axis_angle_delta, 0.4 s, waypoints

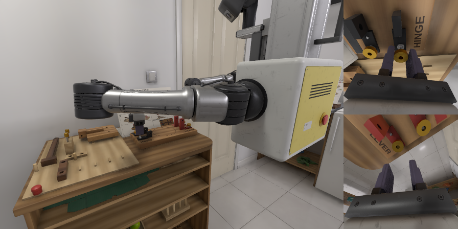R 474 17 128, 0 -1 -100, 90 -44 0, 35. L 484 353 79, 0 1 -100, -96 27 0, 27. Base. Camera -252 589 367, 83 -49 -26, -51 -86 -2

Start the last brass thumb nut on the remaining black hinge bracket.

right position: 0.6 1.8 -0.6; rotation: -0.07 -0.50 0.86 0.1
left position: 0.0 0.0 0.0; rotation: -0.77 -0.12 -0.63 0.1; gripper: 0.0
base: 0.0 0.0 0.0
